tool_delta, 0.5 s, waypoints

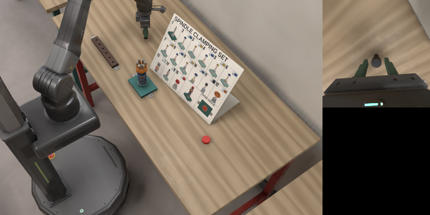R -82 1347 1354, 0 100 0, 4 0 -100, 48. Base. Camera 2249, 0 83 55, 100 0 0

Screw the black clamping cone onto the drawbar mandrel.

R500500500500500500470 B500500500
